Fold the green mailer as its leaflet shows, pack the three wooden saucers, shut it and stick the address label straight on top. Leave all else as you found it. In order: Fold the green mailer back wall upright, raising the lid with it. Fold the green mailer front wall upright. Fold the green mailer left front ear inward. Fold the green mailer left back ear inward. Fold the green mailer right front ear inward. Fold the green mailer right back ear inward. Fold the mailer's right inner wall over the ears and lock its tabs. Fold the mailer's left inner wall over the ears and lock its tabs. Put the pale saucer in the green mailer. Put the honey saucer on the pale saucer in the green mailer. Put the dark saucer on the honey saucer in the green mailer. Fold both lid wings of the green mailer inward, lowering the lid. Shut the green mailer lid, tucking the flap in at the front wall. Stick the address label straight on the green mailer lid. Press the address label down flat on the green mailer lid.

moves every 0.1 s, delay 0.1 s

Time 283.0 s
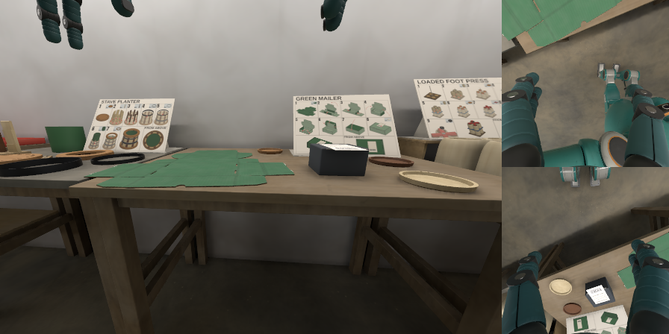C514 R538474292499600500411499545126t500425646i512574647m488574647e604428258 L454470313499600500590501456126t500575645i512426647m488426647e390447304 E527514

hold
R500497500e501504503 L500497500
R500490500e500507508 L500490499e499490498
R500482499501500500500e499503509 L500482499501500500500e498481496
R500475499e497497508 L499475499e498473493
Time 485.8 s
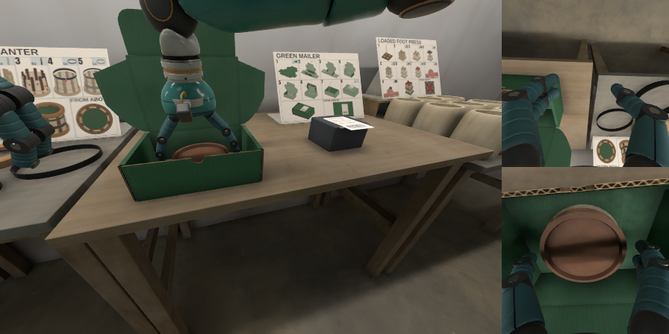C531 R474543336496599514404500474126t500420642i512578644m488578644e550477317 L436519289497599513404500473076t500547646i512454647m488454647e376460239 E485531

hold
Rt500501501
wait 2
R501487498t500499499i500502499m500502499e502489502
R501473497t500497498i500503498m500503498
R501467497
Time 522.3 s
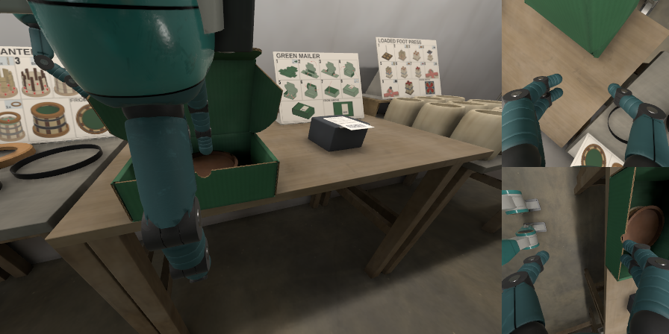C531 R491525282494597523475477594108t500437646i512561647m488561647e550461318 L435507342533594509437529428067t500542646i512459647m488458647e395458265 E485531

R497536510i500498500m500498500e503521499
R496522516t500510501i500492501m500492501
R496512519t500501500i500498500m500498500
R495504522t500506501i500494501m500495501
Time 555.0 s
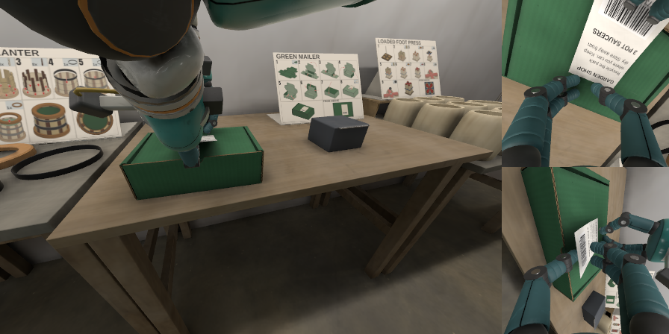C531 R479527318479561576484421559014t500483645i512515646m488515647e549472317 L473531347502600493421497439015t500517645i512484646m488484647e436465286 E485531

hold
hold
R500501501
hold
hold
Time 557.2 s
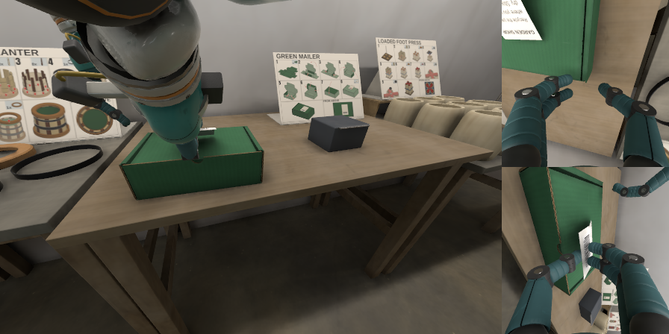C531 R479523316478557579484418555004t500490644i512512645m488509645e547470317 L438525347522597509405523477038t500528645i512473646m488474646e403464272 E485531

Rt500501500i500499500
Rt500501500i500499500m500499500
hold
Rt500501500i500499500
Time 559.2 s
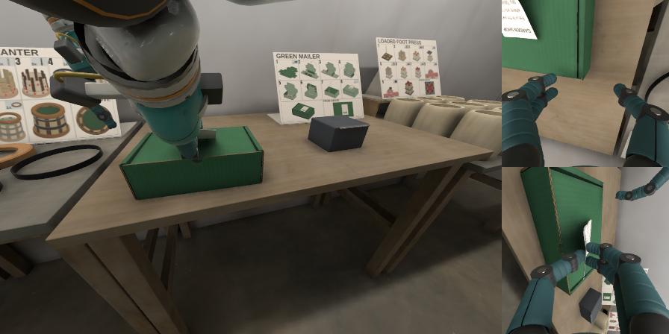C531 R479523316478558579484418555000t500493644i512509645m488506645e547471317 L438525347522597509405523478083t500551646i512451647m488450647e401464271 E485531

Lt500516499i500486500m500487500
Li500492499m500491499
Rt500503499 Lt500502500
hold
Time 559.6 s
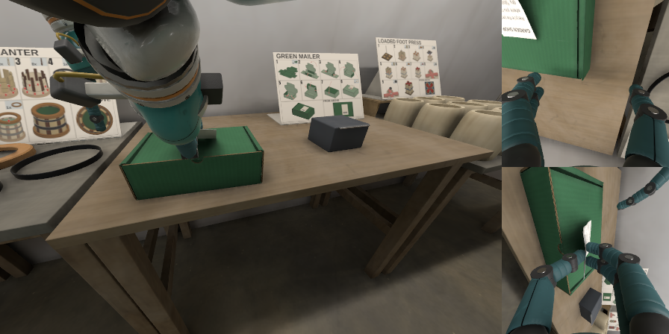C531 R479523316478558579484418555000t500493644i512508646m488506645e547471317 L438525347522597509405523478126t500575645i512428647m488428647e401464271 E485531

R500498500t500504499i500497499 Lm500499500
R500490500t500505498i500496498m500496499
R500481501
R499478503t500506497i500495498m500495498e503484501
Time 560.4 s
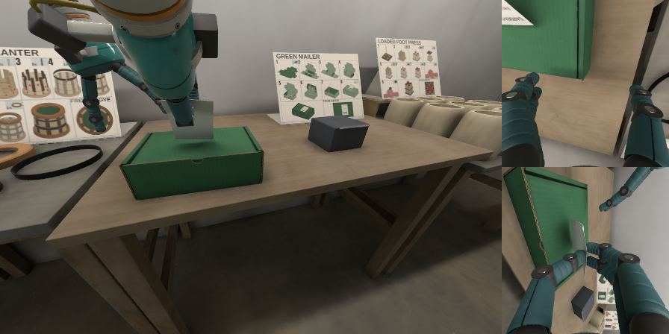C531 R478513320478558579484418555000t500493644i512508646m488506646e549463318 L438525347522597509405523478126t500576646i512426646m488426647e401464271 E485531

R494496527e510494501
R494498528e509496501
R494496526e508496501
R497498516e505498501
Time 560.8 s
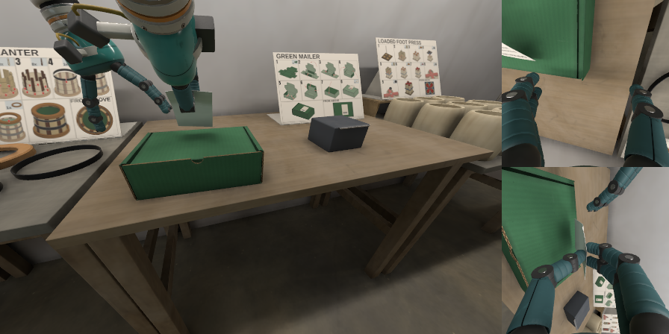C531 R475511332479557579484418555000t500493644i512508646m488506646e553461318 L438525347522597509405523478126t500576646i512426646m488426647e401464270 E485531

hold
hold
hold
R499509501501501498500
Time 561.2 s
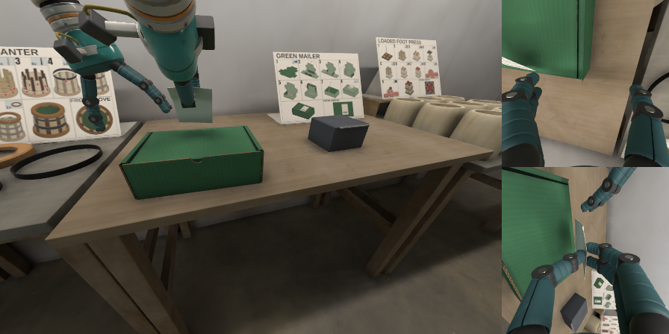C531 R475511334478557579484418555000t500493644i512508646m488506646e554460318 L438524347522597509405523478126t500576646i512426646m488426647e401464271 E485531

R498518501501502495500
R498520498501501495500
R500516495
R502514492500501499500
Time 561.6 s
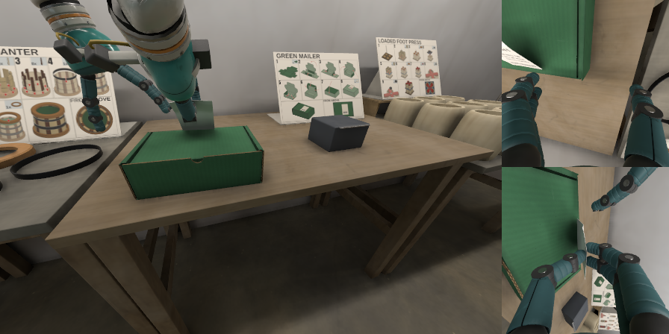C531 R474516334482557580481418554000t500493644i512508646m488506646e551464318 L438525347522597509405523478126t500576646i512426646m488426647e401464271 E485531

R502512491e495505499
R501507494500500500500
hold
hold
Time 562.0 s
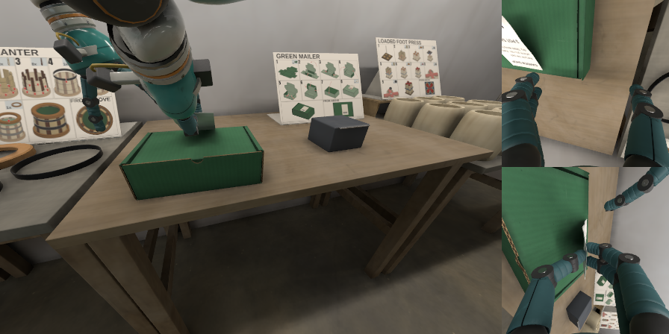C531 R475521331483557580481418554000t500493644i512508646m488506646e549466317 L438525347522597509405523478126t500576646i512426646m488426647e401464271 E485531

hold
R502501496500498500500
R504503491500496500500
R505505490500496500500
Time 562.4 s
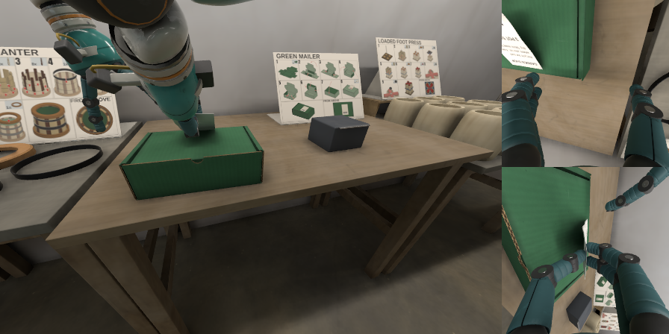C531 R476522330481557580480418554000t500493644i512508646m488506646e549467317 L438525347522597509405523478126t500576646i512426646m488426647e401464271 E485531

R503505493
R501504496
hold
R500500500
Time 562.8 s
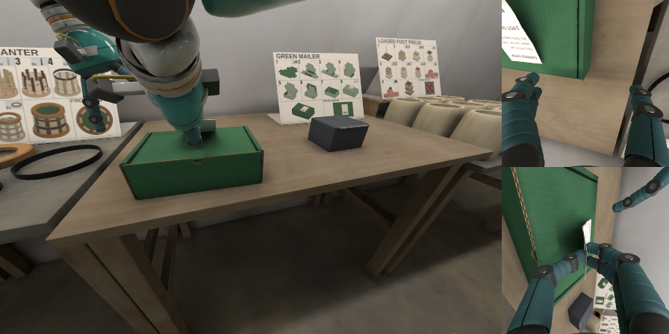C531 R477524327479557579478418553000t500493644i512508646m488506646e550468318 L438525347522597509405523478126t500576646i512426646m488426647e401464271 E485531

hold
hold
hold
R500504499 L511505496
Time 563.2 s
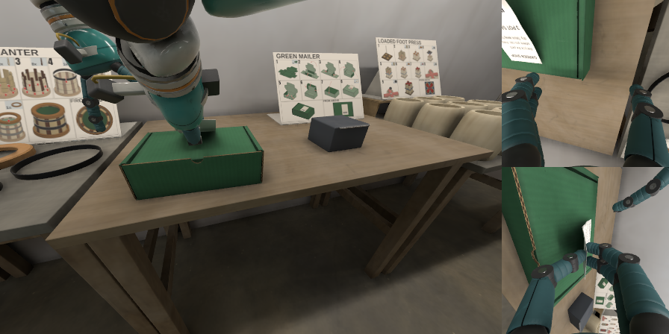C531 R477524327479557579478418554000t500493644i512508646m488506646e550468318 L438525347522597509405523478126t500576646i512426646m488426647e401464271 E485531

R500508497500501500500 L522510492500501499500
R500510497 L526513489
R500508498 L524513490
L520515493
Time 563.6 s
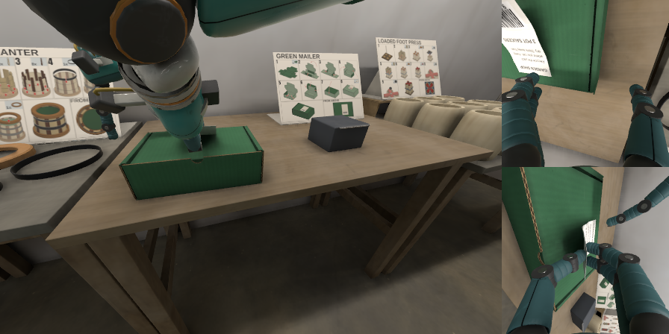C531 R477527326480557579479418554000t500493644i512508646m488506646e549470317 L446529344523597509405524479126t500576646i512426646m488426647e401466271 E485531

L517516496
R500500500 L512516499
L507515499
L503512500e503503501
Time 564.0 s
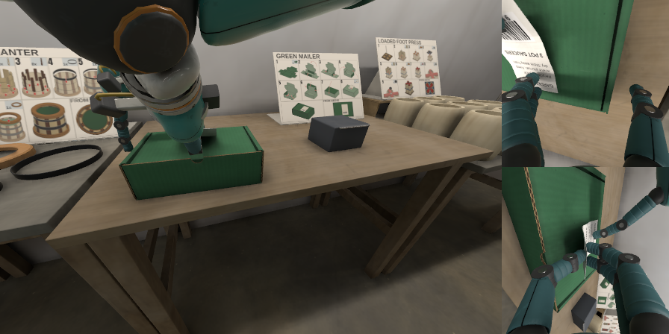C531 R477527326480557579479418554000t500493644i512508646m488506646e549471317 L453535342523597509405524479126t500576646i512426646m488426647e403469272 E485531

L501509500e502501501
L500506500
Li500501501
hold
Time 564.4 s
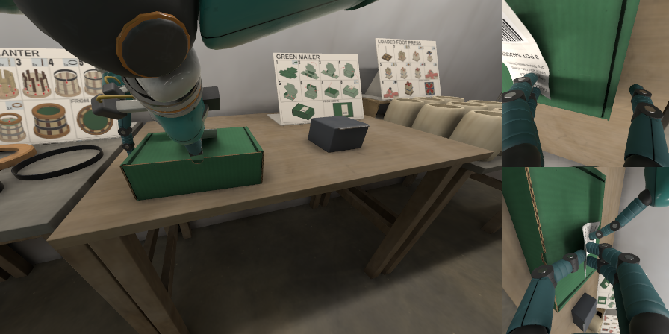C531 R477528326480557579479418554000t500493644i512508646m488506646e549471317 L453538342524597510406525479126t500576646i512424645m488424646e403471272 E485531

Li500503502m500503501
hold
Li500504502m500504502
Lm500504502
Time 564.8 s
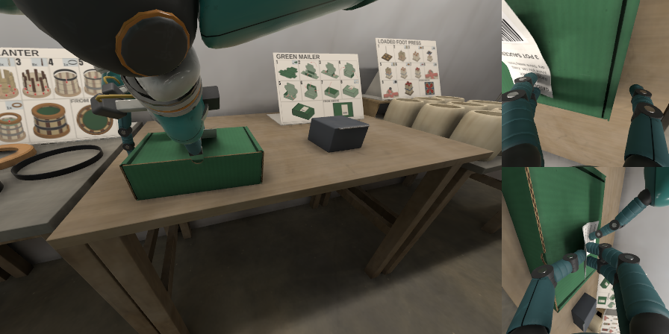C531 R477528326480557579479418554000t500493644i512508646m488506646e549471317 L453538342524596510406526479126t500576646i512424646m488424646e403471272 E485531

Li500504502
L500505499i500505502m500505502
L500506499
Rt500503499i500498499m500497499 L500507500
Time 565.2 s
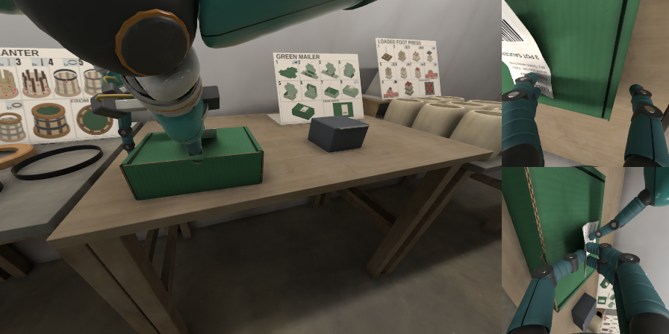C531 R477527326480557579479418554000t500493644i512508646m488506646e549471317 L453538342525596510406526479126t500576646i512424646m488425646e403471272 E485531

Rt500501500i500499500m500499500 Li500505502m500505502
R500499500t500498500i500502500m500502500 L500506499i500506502m500506502
Rt500497500i500503500m500503500
Rt500496500i500504500m500504500 Li500506502
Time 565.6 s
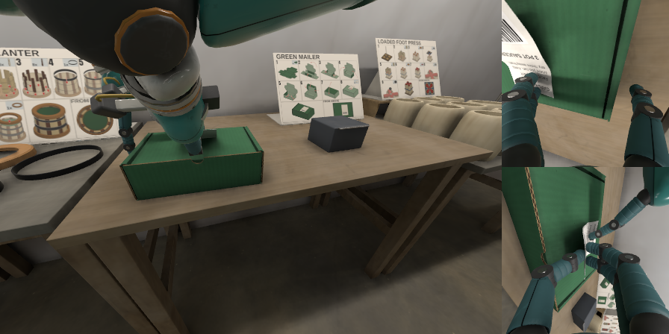C531 R477527326480557579479418554000t500492644i512509646m488507646e549471317 L453538342525596510406527479126t500576646i512425646m488425646e403471272 E485531

Ri500503500 Li500506502
Rt500498500 Lm500506502
Rt500499499 Li500506502
R501500499t500499499m500501500
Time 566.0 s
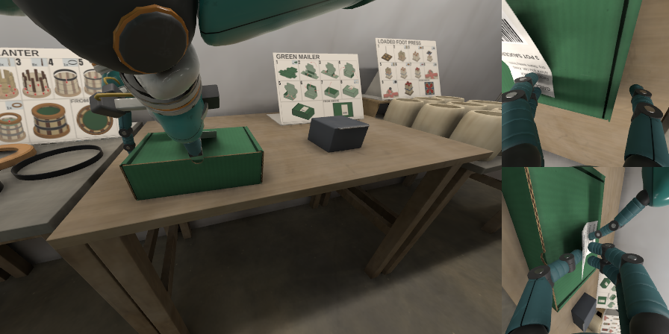C531 R477527326480557579479418554006t500488645i512512646m488510646e549471317 L453538342525596510406527479126t500576646i512425646m488425646e403471272 E485531

R501500497 Li500507502
R502500494t500500499
R502500492 Li500507503
R502500492t500502499 Lm500507503
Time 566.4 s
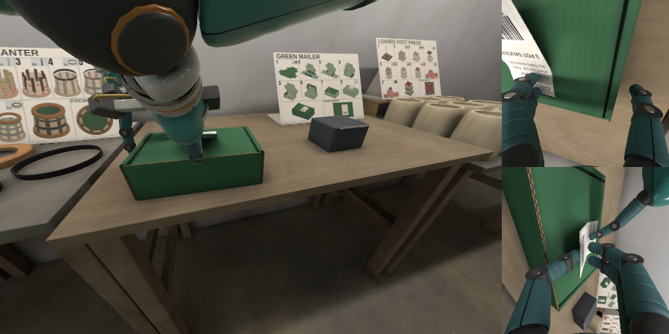C531 R477527325480557580479418554009t500485645i512512646m488511646e549471317 L454538342525596510406527480126t500576646i512425646m488425646e403471271 E485531

Rt500503498 Lm500507503
R500499497t500504498
Li500508503
Rt500504498
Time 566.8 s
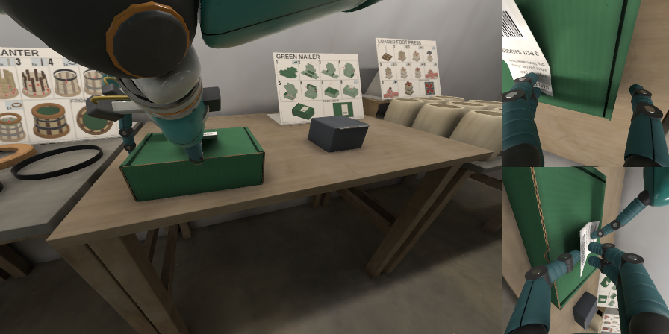C531 R477527324480557580479418554009t500486645i512512646m488511646e549472317 L454538342525596510406527480126t500576646i512425646m488425646e403471271 E485531

Rt500504498
R500499495t500504498e497497500 Lm500508503
R501499492e495498500 Li500509503
R502499488t500502499i500502500m500503500e495500499 L498506500
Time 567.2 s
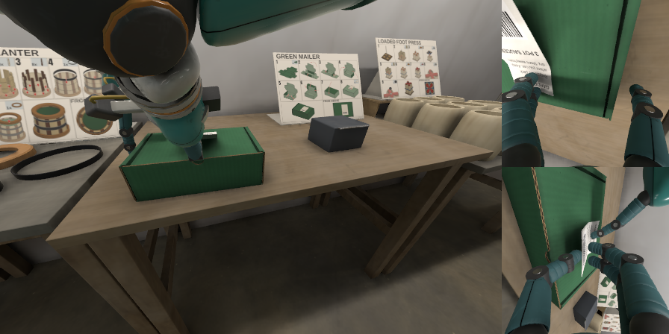C531 R478527324480557580479418554008t500487644i512512646m488511646e548471317 L454538342526596510406527480126t500576646i512425646m488425646e403471271 E485531

R503499487t500500499i500502501 Li500509504
R502498489t500499500
Rt500498501i500502501m500502501 Lm500508503
Rt500498501
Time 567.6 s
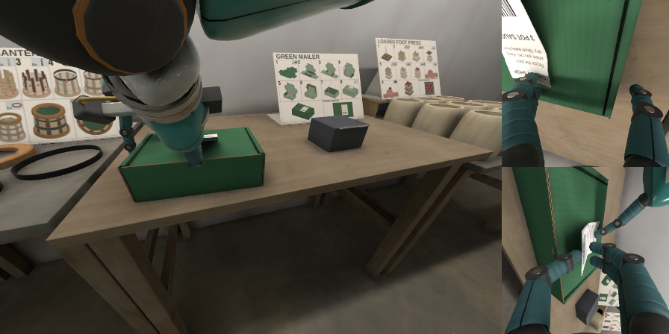C531 R479527319480557580479418554011t500486645i512514647m488514646e547472317 L454538342526596510406527480126t500576646i512425646m488426647e403471272 E485531

hold
Li500510503
hold
L497503500
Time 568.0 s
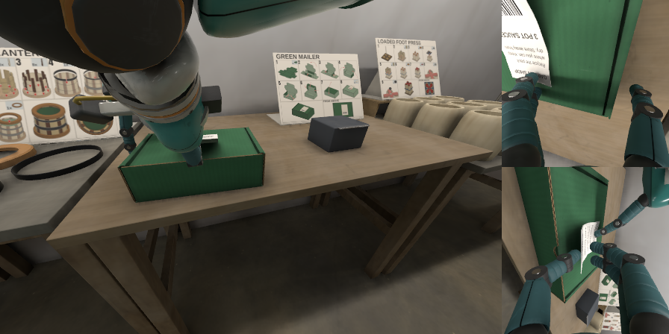C531 R479527319480557579479418554013t500485645i512515647m488515647e547472317 L454538342526596510406527480126t500575646i512425647m488426647e403471272 E485531

L497497500
R500502501 L498493497i500510503
R500504500 L502492491
R500505498 L505493484i500503501m500499500
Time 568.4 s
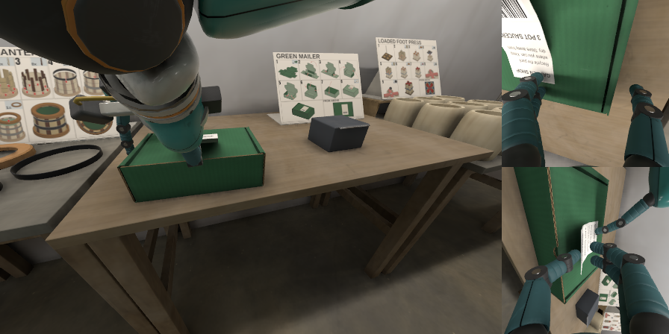C531 R479527319480557579479418554013t500485645i512515647m488515647e547472317 L453536341524597509406525479126t500575646i512433649m488432649e403470271 E485531

R500505498 L507496478i500495499m500495498
R500506499 L507500477499501500500i500492498m500494498
R500507499 L506504480499501500500i500493498m500495498
R500505499 L505507487i500495498
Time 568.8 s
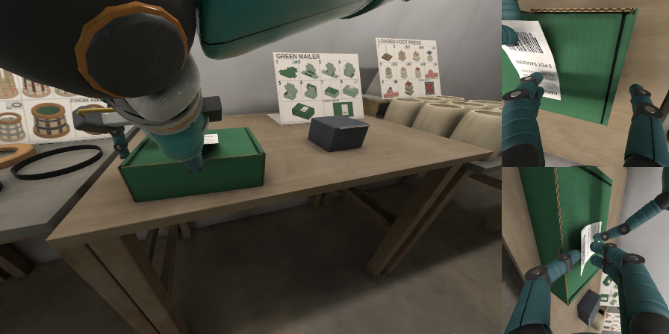C531 R479529318480557579479418554013t500485645i512515647m488515647e546473316 L456534333523597509405524479126t500575646i512431648m488429648e399468268 E485531

L502509493
R500501500 L501509497
L500509500e501501501
R501501499 L500508500
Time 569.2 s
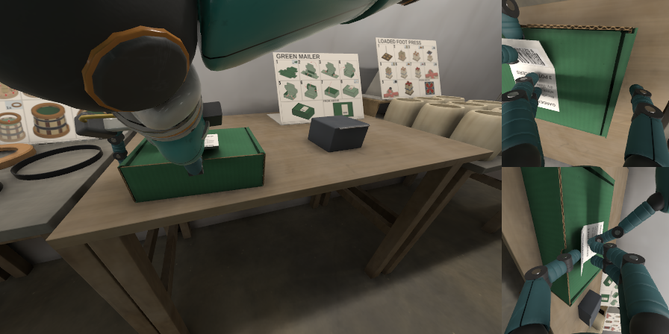C531 R479530318480557579479418554013t500485645i512515647m488515647e546474316 L457538330523597509405525479126t500575646i512425646m488426646e397469267 E485531

R501501498
R501500497 Li500502501
R501500496 Li500503501m500503501
hold
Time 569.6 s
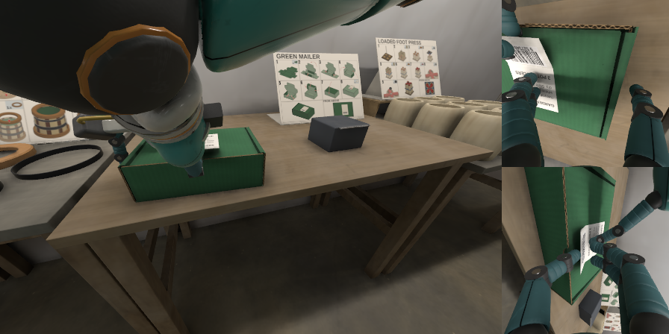C531 R479530317480557579479418554013t500485645i512515647m488515647e546475316 L457538330525596509406526480126t500576646i512424646m488424646e397469267 E485531

Li500504502
R500500500
Li500504502m500504502
hold
R502496499t500499501i500501500m500501500 L500500500i500505502
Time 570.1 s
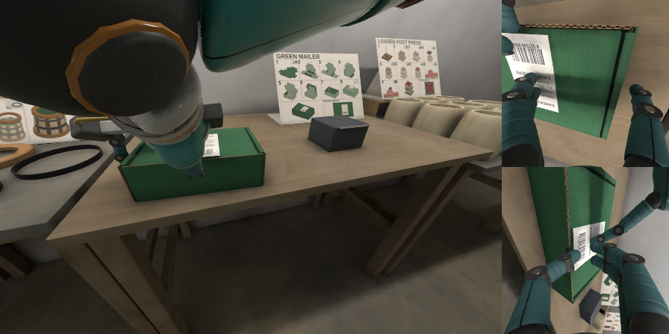C531 R479530316480557579479418554013t500485645i512515647m488515647e546475316 L457538330525596509406526480126t500576646i512424646m488425646e397469267 E485531

R506489497e503491502 L500491500
R513485500499500500500t500497500i500502500m500502500e511486504 L501484502499500506500
R521484506497500499500e525484505 L501483505498500512500i500501500m500501500
R528485512494500498500t500496500i500504500m500503500e539482506 L501486508496500517500i500498499m500499499
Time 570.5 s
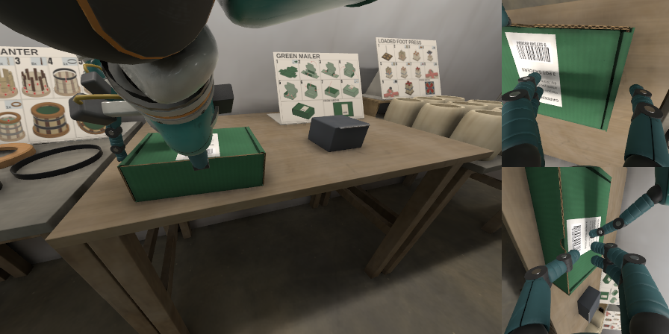C531 R483526316480558579478419555016t500483646i512516647m488516647e548472317 L457533330520598508404521479126t500576646i512429648m488428648e398467268 E485531

R533487517492500498500i500503500e548479504 L501486509496500518500m500498499
R535488519491500498500t500496500i500505500m500505500e553479501 L502489509496499516500
R534488518492500498500e553479497 L505491510497499514500
R532489517493500499500t500495500i500505500m500505500e550481493 L512496512498500510500
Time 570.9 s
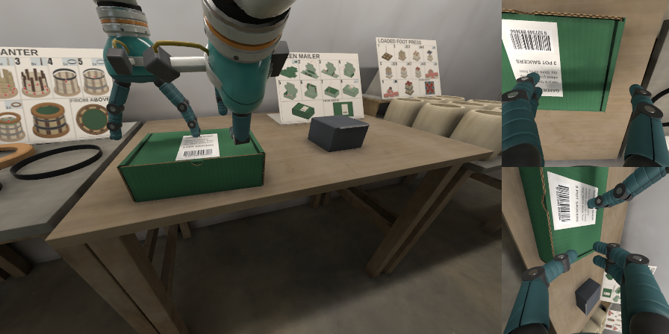C531 R495521322482566572476425562023t500480646i512519647m488519647e567463319 L457529333498600503402499478126t500575646i512427647m488427647e409460276 E485531

R530489518494500499500e545482490 L519502514499500505500
R529491517494500499500t500495500i500505500m500505500e540484487 L518508511
R527491516495500499500 L509511506i500499500
R527491516495500499500t500495500i500506500m500506500 L502509502
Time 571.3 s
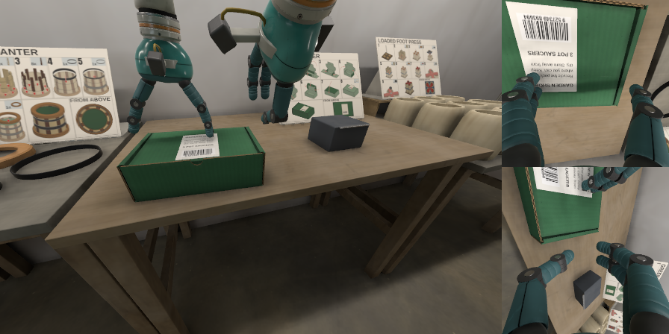C531 R508516329483573566475432569032t500475646i512524647m488524647e587456315 L463529339489599500403489478126t500575646i512427647m488426647e421460282 E485531

R527493516495500498500i500504500 L500507499
R527492517496500499500t500494500i500506500m500506500 L500501499
R527492517496500499500 L500494500
R527492516495500499500t500494500i500506500m500506500 L494491498i500501500
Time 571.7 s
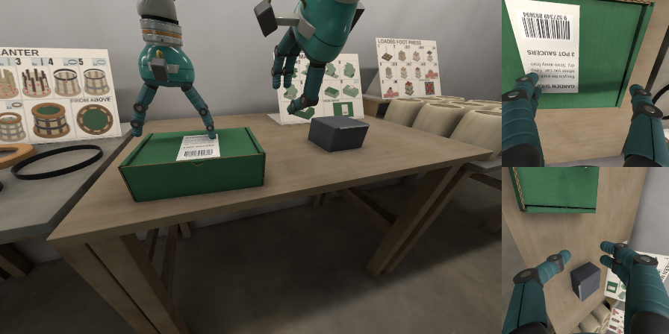C531 R519513337484578561474437573043t500470646i512529647m488529647e602451308 L463531339490599501403490478126t500575646i512425647m488426646e422461282 E485531

R527491516495500499500 L482493496
R520493512496500499500t500494500i500506500m500506500 L472499494
R509497506 L469501494
R502499502t500494500i500506500m500506500 L476504495
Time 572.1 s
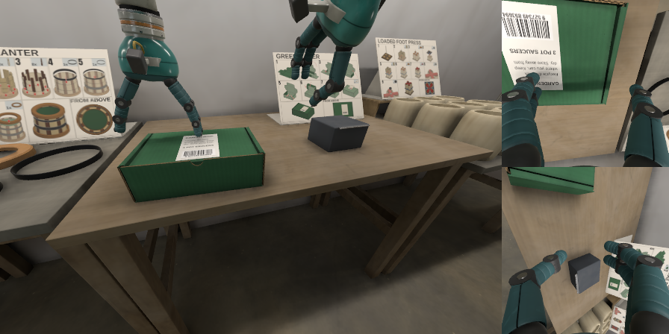C531 R530509343485582555473443577056t500463646i512536647m488536647e612448301 L455528337489599501403490478126t500575646i512427647m488426646e416460280 E485531

L489509498
Rt500494500i500507500m500507500 L498511499
Rt500495500
L500504500
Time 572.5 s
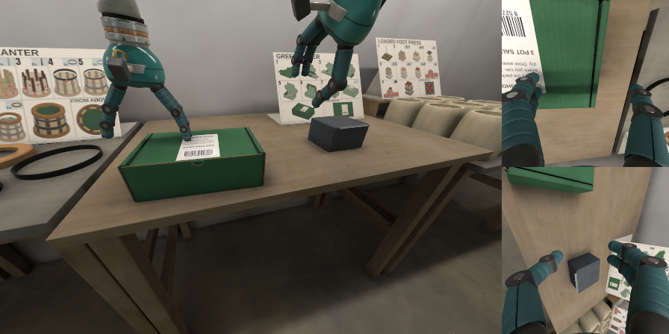C531 R531509343485582555473443577066t500458646i512541647m488541647e612447300 L451531336489599501403490478126t500575646i512426647m488426647e412461277 E485531

hold
Rt500496500i500504500m500504500 L500500500i500499500
L501493500e502492501
Rt500494500i500506500m500506500e499496500 L503491490e497489498
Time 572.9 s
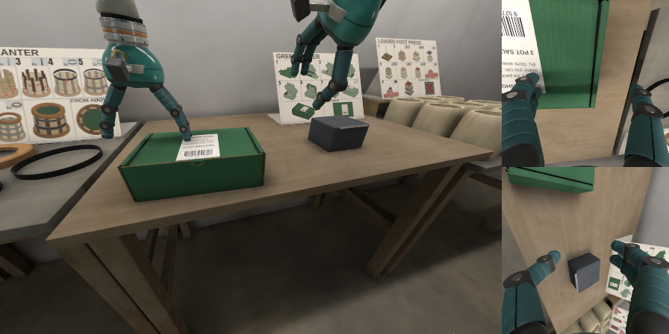C531 R531509343485582555473443577076t500453646i512546647m488546647e612447300 L451530336490600501403490478126t500575646i512426646m488426646e411461277 E485531

L506495473
Rt500494500i500506500m500506500 L506503470i500501500
L503511484
Rt500494500i500506500m500506500 L501511497
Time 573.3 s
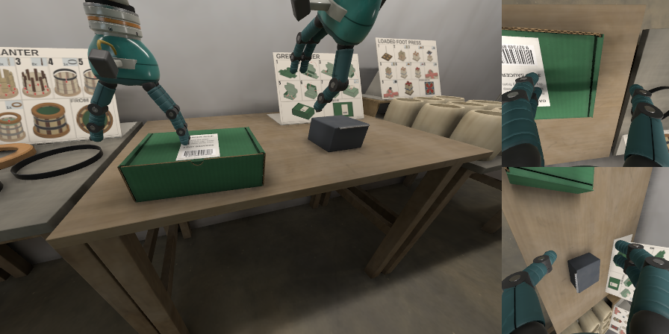C531 R531509343485582555473443577087t500447646i512551647m488551647e612446300 L453530327489599501403490478126t500575646i512426647m488426646e407458275 E485531

hold
L500504500
Rm500502499
hold
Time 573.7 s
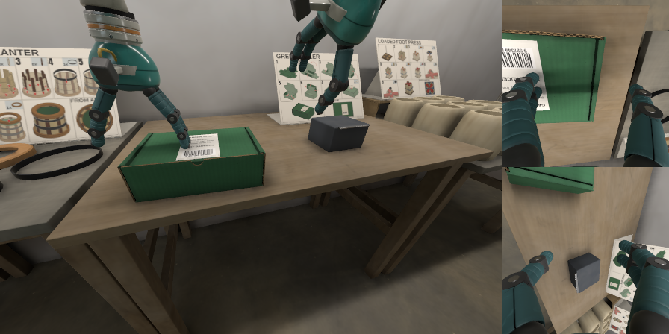C531 R531509343485582555473443577096t500443646i512556647m488556647e612446300 L453531327490600501403491478126t500575646i512426646m488426646e407459274 E485531

hold
Rt500496500i500504500m500504500 L500500500
Rm500503500 L500493500
Rt500494499i500506499m500506500 L507490501
Rt500496500 L519493504
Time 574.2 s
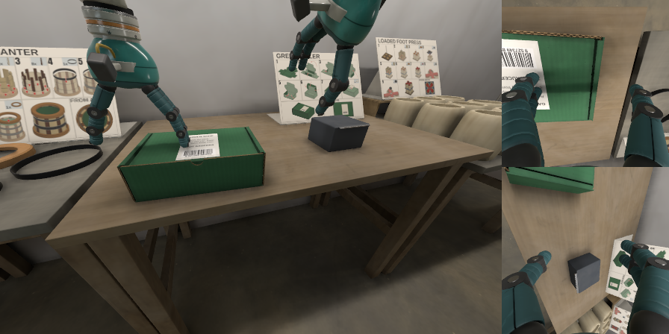C531 R531509343485582555473443577102t500440646i512559647m488559647e612446300 L453530327490599501403490478126t500575646i512426646m488426646e406459274 E485531

Rt500494500i500506500m500506500 L528499506
Ri500505500 L530501507
Rt500495500i500506500m500505500 L523504505
Rt500496500i500504500m500504500 L511509502e510502505
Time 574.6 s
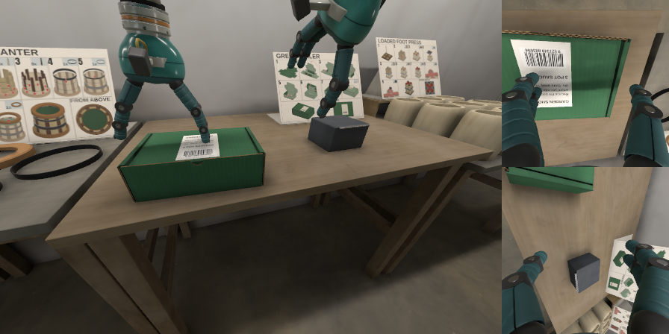C531 R531509343485582555473443577116t500433646i512566647m488566647e612446300 L464529329489599501403489478126t500575646i512426646m488426646e414459279 E485531

Rt500494500i500506500m500506500 L502511500
hold
hold
hold
